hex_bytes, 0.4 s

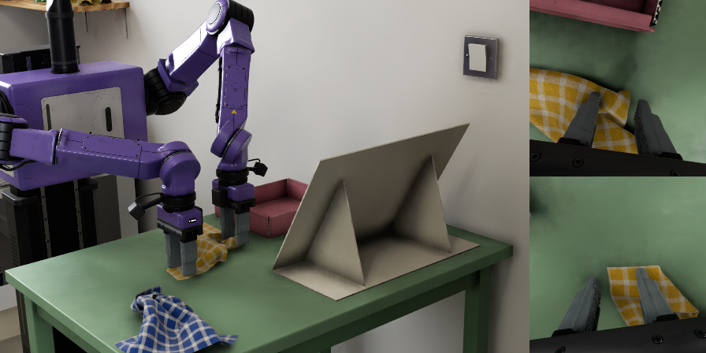R -185 658 1608, -1 100 0, -60 -1 80, 45. L -84 658 1770, 0 100 0, 60 0 -80, 43. Base. Camera 685, -1 28 96, 100 3 0

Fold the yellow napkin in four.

7FC80187C80080080084380280186B80080080089A800800800
